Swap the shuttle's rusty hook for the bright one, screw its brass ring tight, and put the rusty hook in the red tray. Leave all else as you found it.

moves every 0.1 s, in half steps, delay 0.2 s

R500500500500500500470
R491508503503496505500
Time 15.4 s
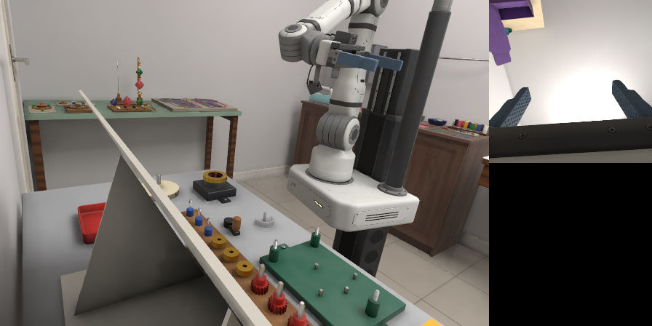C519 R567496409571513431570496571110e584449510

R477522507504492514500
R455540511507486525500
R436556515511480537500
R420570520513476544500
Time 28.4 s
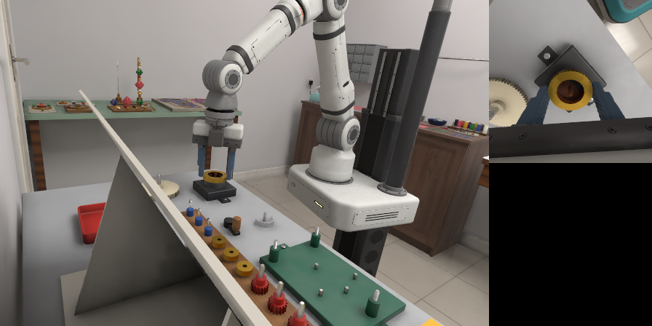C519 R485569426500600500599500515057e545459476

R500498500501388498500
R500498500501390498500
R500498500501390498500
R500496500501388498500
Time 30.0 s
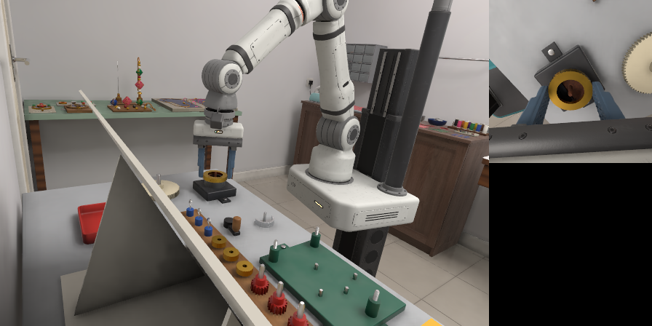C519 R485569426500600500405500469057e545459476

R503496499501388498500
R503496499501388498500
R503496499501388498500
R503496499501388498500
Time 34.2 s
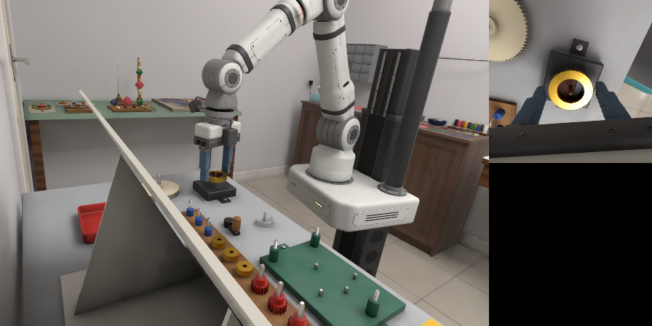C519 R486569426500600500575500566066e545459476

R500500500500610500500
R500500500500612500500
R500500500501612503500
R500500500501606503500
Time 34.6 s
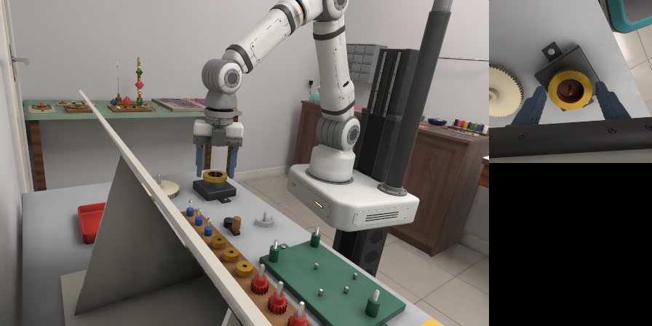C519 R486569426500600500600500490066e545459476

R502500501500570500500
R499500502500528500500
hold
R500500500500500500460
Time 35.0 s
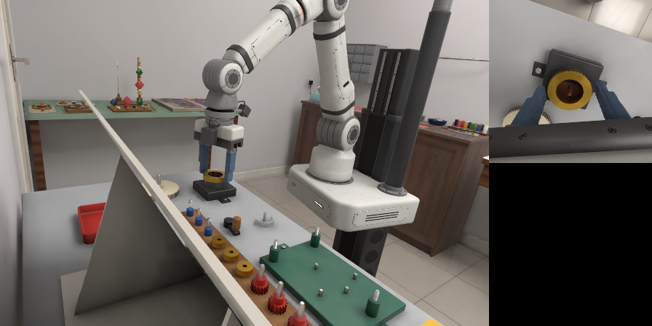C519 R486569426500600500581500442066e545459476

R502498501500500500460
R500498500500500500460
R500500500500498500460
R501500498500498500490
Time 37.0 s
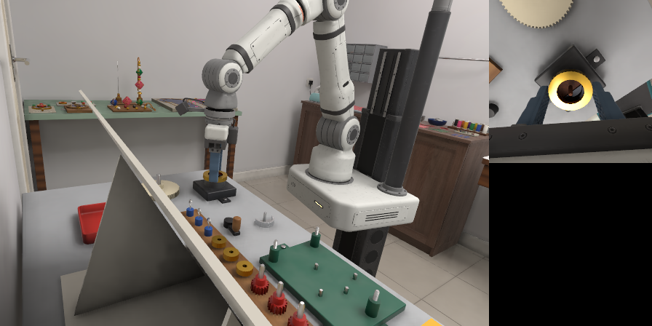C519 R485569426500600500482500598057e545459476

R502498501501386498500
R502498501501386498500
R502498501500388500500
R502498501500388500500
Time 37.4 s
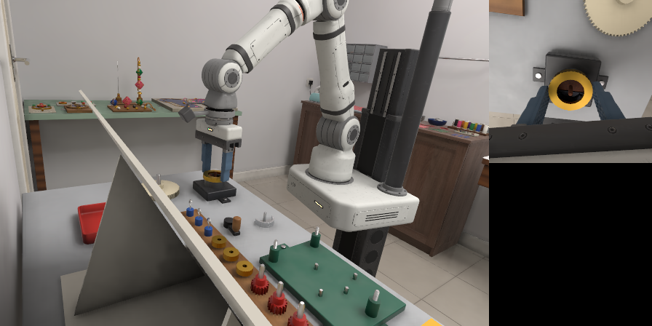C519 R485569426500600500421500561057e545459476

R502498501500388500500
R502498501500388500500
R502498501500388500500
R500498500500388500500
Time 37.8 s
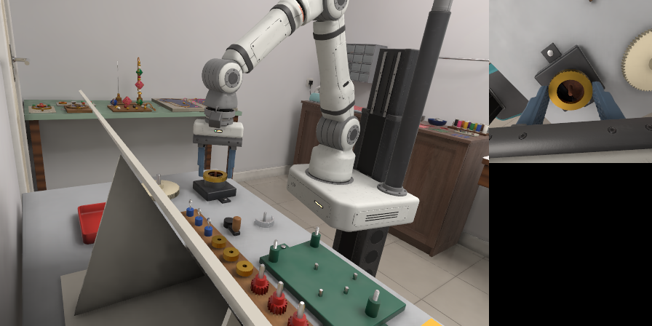C519 R486569426500600500404500473057e545459476

R500496500501388498500
R500496500501388498500
R500496500500390500500
R500496500500390500500
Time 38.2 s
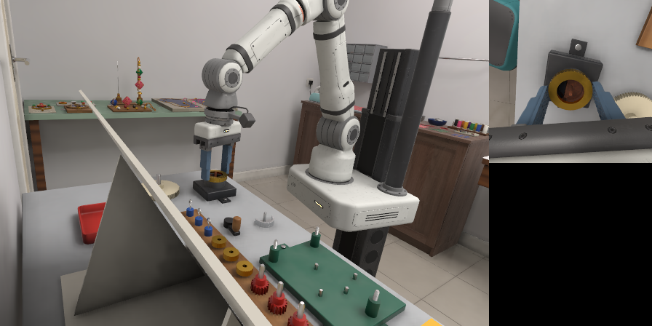C519 R486569426500600500446500416058e545459476

R500496500500388500500
R500496500500392500500
R500496500500430500500
R500496500500472500500
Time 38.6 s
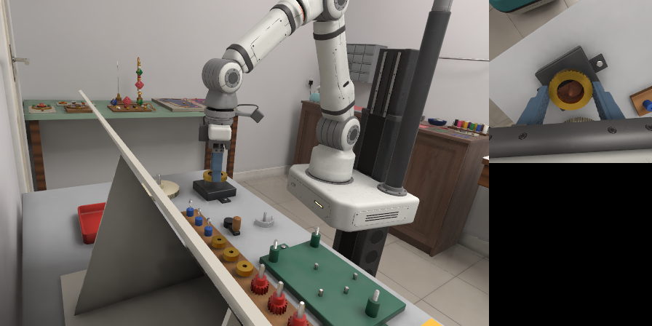C519 R486569426500600500534500406057e545459476

hold
hold
R500500500
hold
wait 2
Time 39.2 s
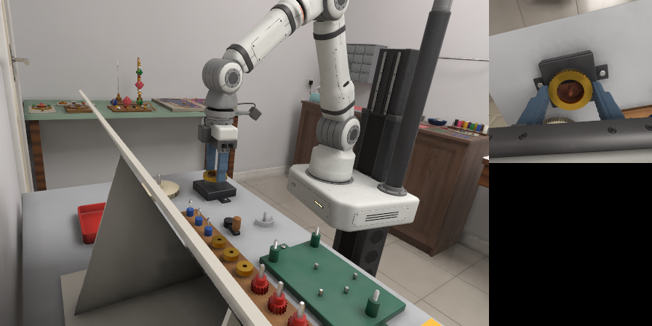C519 R486569426500600500545500411057e545459476

R500500500500500500510
R500500500500500500509
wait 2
R502500501500502500500
R502498501500534500500
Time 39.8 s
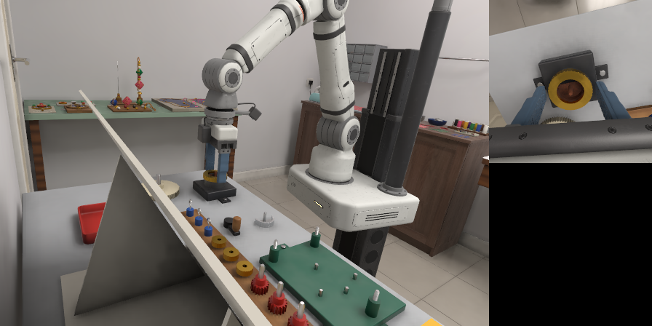C519 R485569426500600500545500411066e545459476

R500496500500578500500
R500498500500604500500
R500500500500610500500
R500500500500612500500
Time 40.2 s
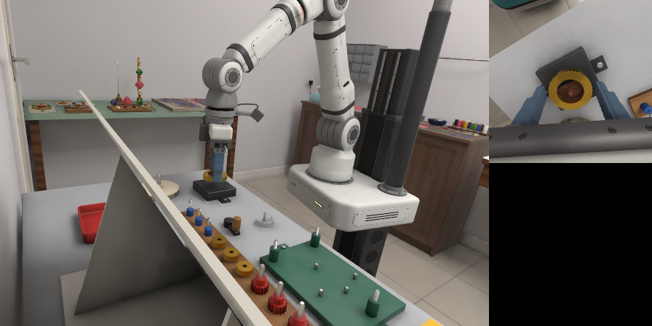C519 R486568426500600500499500400066e545459476

R500500500500612500500
R500500500500612500500
R500500500502612501500
R500500500502612501500
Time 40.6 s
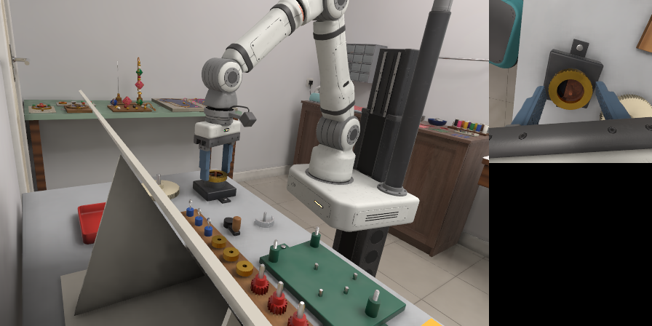C519 R486568426500600500426500433066e545459476

R500500500500612500500
R502500501500610500500
R502500501500610500500
R501500498500612500500
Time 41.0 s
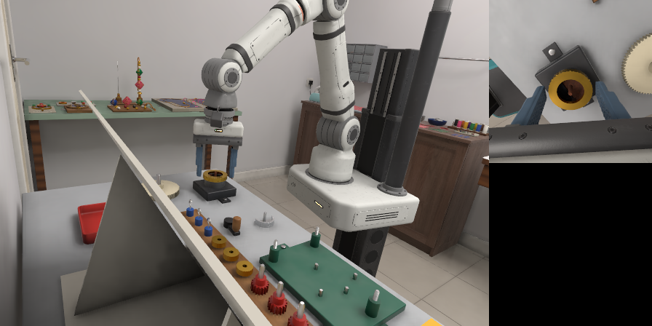C519 R486568426501600500400501509066e545459476

R500498500500612500500
R500500500502612501500
R500500500502612501500
R500500500500612500500
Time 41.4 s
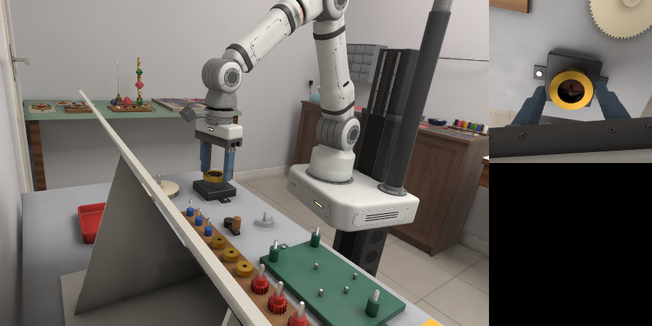C519 R486568426500600500439500579066e545459476

R500500500499612502500
R500500500499612502500
R500500500500612500500
R499500502500612500500
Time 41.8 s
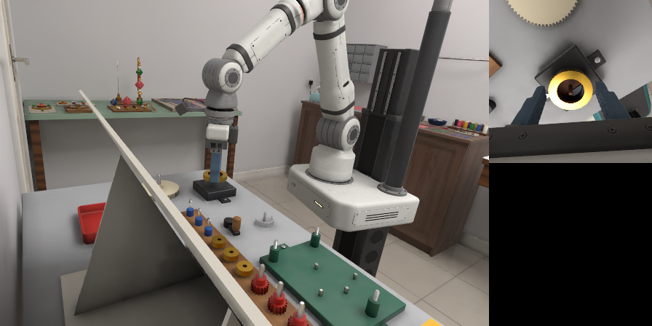C519 R486569426500600500518500598066e545459476

R500500500500612500500
R501500498500612500500
R500498500500610500500
R500500500500610500500
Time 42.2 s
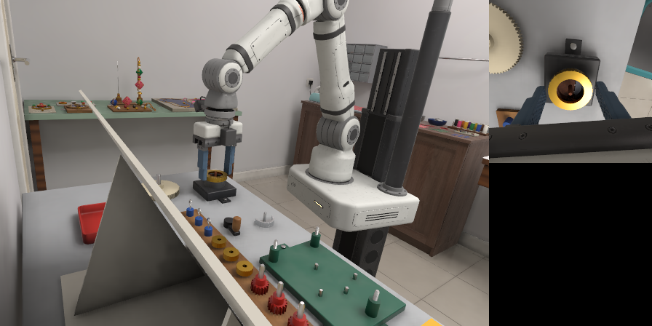C519 R486569426500600500585500553066e545459476

R500500500499612502500
R500500500502612501500
R502500501500610500500
R500500500500580500500
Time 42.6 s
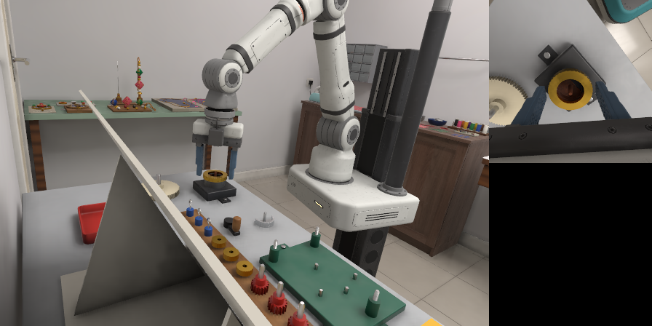C519 R486569426500600500597500474066e545459476

hold
R500500500500508500500
R500500500500500500460
R500498500500500500460
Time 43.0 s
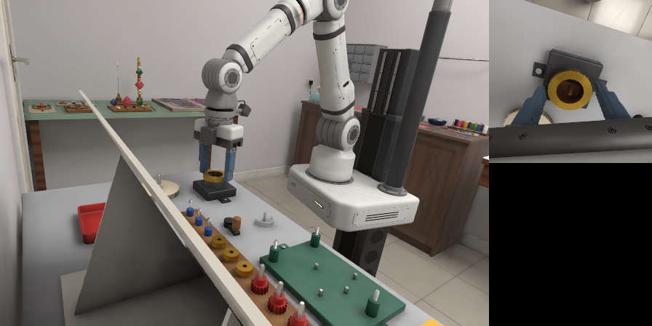C519 R486569426500600500581500442066e545459476

R500500500500500500460
R500500500500500500460
R502500501500498500490
R502500501500468500490
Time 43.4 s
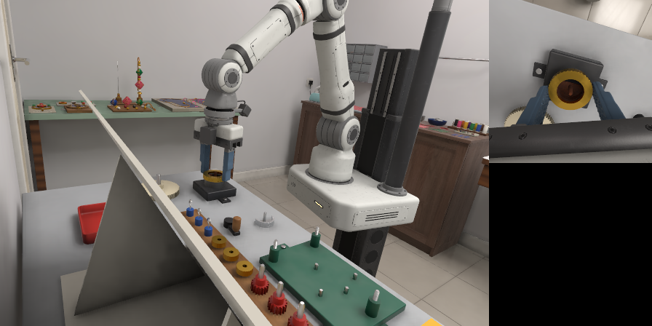C519 R485569426500600500581500441058e545459476

R502500501500428500490
R502500501500402500500
R502498501500396500500
R502498501500396500500
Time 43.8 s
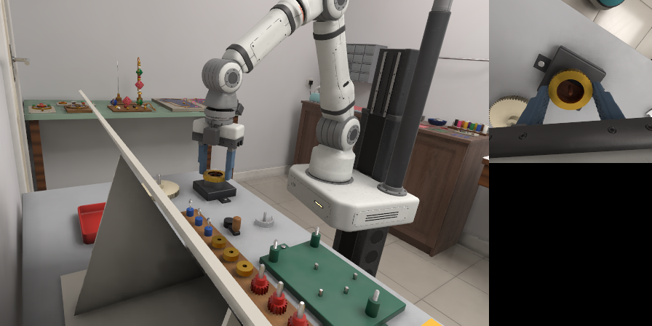C519 R485569426500600500598500482058e545459476

R502498501500396500500
R500498500500396500500
R500498500500394500500
R500498500500394500500
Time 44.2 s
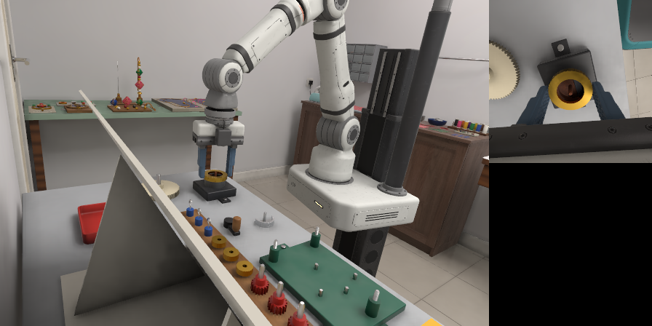C519 R486569426500600500583500556058e545459476

R500498500501396498500
R500498500501396498500
R500496500500396500500
R500496500500396500500
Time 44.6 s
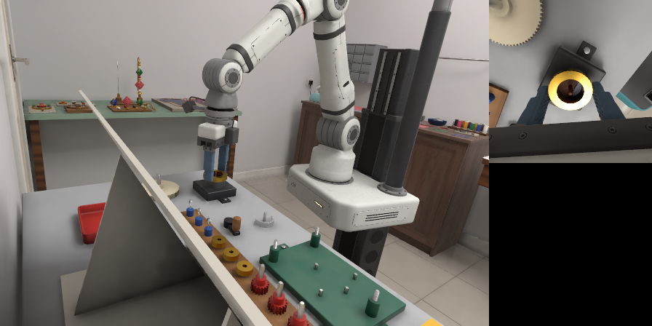C519 R486569426500600500520500598058e545459476

R500496500500396500500
R500496500500396500500
R501496498500396500500
R501496498500396500500
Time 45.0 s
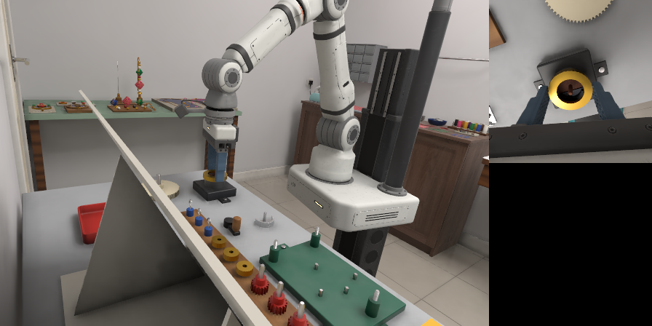C519 R486568426500600500446500584058e545459476

R501496498500396500500
R501496498500396500500
R501494498500396500500
R501494498498396499500
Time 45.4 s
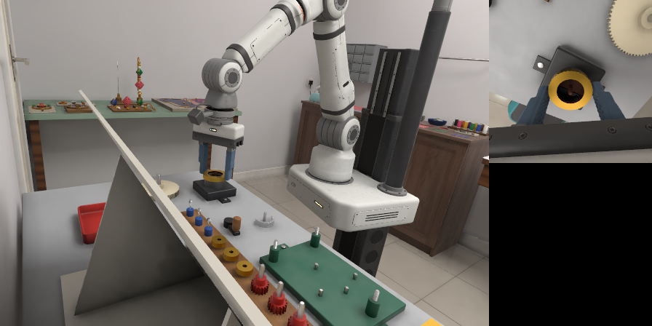C519 R486568426500600500405500532058e545459476

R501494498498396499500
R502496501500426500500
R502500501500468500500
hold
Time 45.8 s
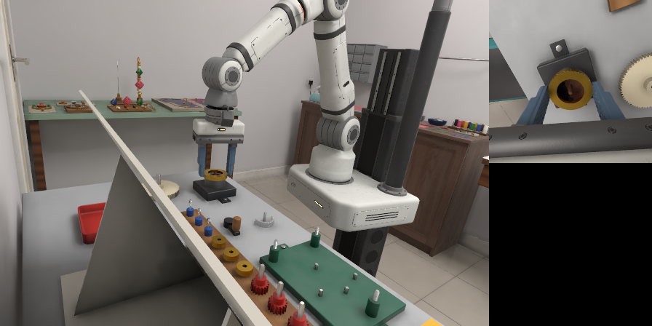C519 R486568426500600500410500456058e545459476

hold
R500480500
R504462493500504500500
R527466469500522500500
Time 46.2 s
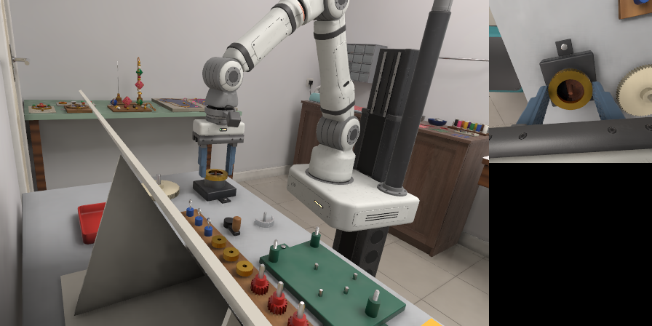C519 R486567426500600500412500453058e546458477

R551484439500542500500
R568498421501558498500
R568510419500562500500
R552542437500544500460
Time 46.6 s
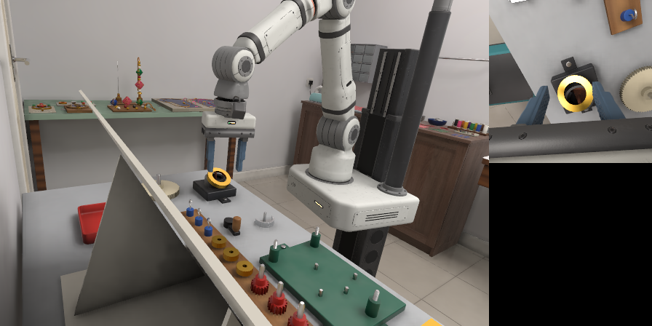C519 R495562415500600500402500479051e550458474

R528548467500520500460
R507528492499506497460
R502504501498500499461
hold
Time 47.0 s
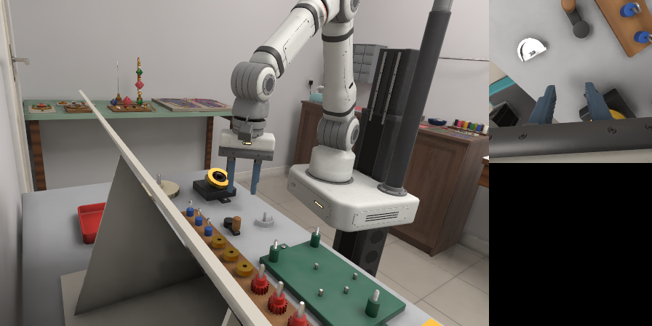C519 R502569406500600500400500500030e550460468

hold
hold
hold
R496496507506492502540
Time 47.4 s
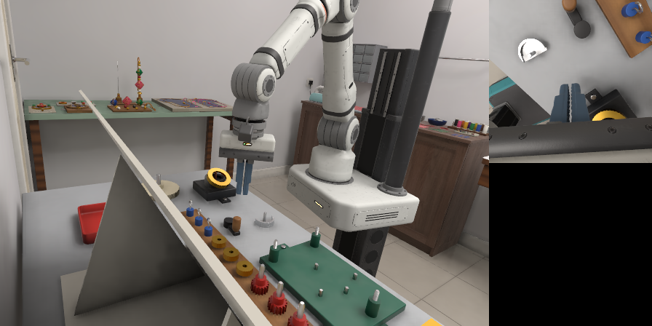C519 R502569407500600500400500499000e550460468

R489492515513480504540
R482488524520466509540
R477486532528456511540
R473482538532450512540
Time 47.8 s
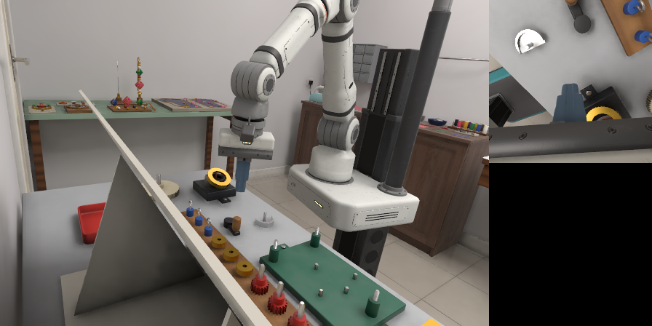C519 R500568410496600508401497485000e550460467

R468480540534446513540
R469480536534450513540
R473482531530456512540
R480486523522466509540
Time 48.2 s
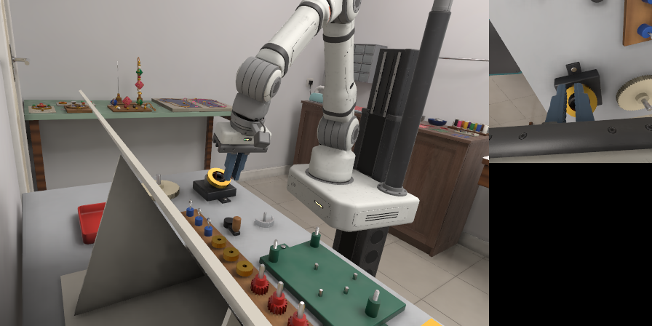C519 R494564418480594527414497449019e551461466

R486490517515478507540
R494494506508490502537
hold
R500500500
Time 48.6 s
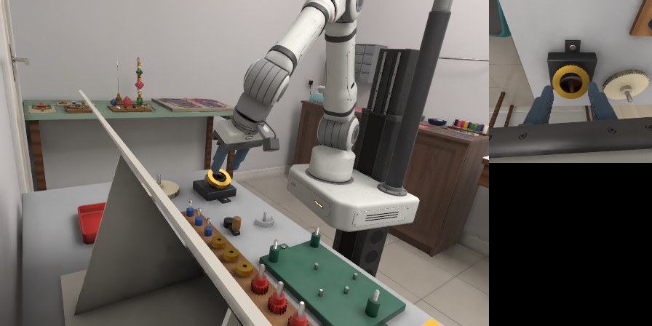C519 R491562421470589534425500434055e553460466

hold
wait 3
R502502501
hold
R500500500
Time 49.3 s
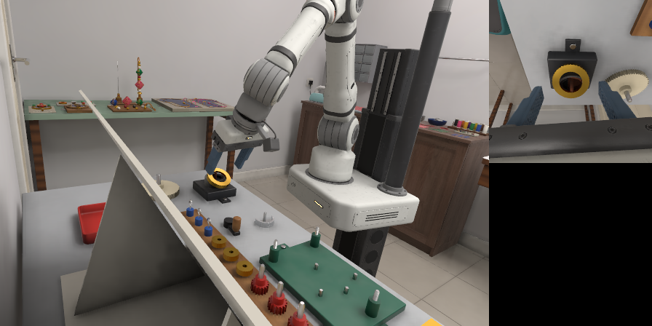C519 R491562421470589534425500434074e552460466

hold
hold
R493516508497498501494
R487530515497498503500
R486534517
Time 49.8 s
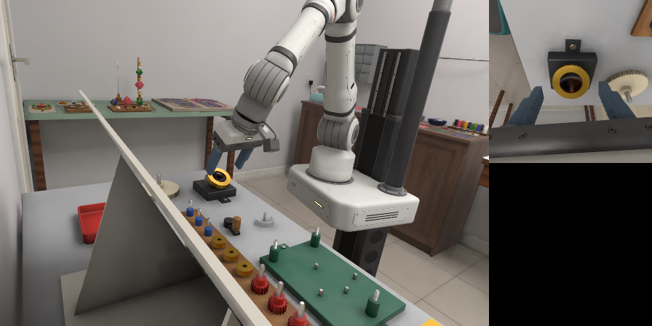C519 R490563422470589533425499434073e552460466

R490528511
R494518506
hold
hold
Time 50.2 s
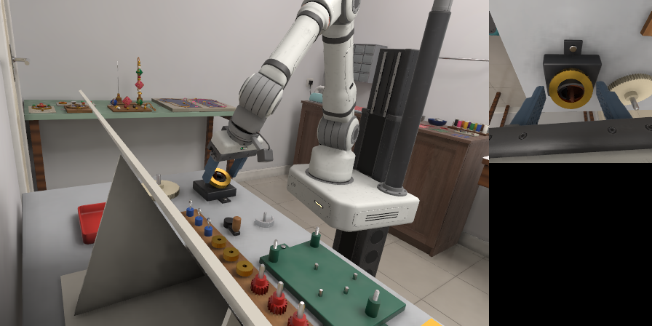C519 R488569424469589533425498433068e550461465

R500498500500500500460
R500498500500500500460
R500500500500500500460
R500500500500500500460
R500500500500500500490
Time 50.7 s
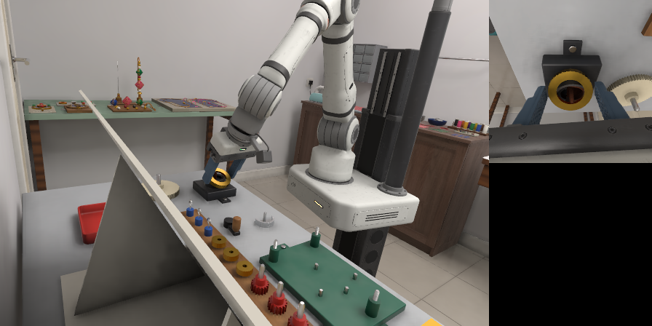C519 R488569424469589533425498433058e550461465

R500500500498500499490
R500500500498500499490
hold
hold
